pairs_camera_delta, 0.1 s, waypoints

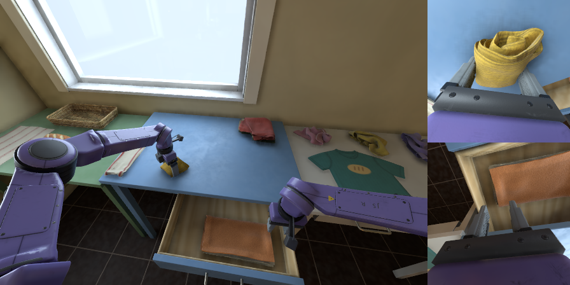R 217 290 540, 0 75 66, -99 -9 10, 42. L -209 123 775, 1 75 66, 67 49 -56, 82. Base. Head 9 41. Camera 1450, 0 -75 -66

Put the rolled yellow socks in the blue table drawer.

R: position x=+0 y=+0 z=+1 | L: position x=+2 y=+0 z=+2 rotation rx=+0.2 ry=-0.2 rz=+0.1 | base forward=+0 left=+0 turn_left=+0.0 | head pan=-0.5 tilt=+0.0
